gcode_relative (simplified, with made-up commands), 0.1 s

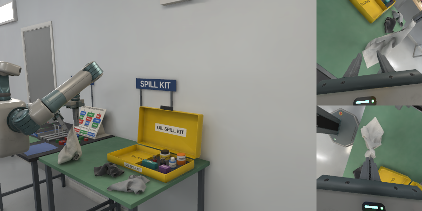R 480 -15 290, 0 0 -100, 97 26 0, 2. L 524 219 200, 7 -68 -73, -60 -61 52, 54. Base. Camera -453 -1617 697, 73 66 -16, 67 -74 -1

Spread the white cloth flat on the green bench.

T1 G91 G1 X1.9 Y0.3 Z9.2 A0.0 B0.0 C0.0 S0.0
T2 G91 G1 X-0.7 Y-1.0 Z0.0 A-1.9 B-2.9 C-1.8 S53.9
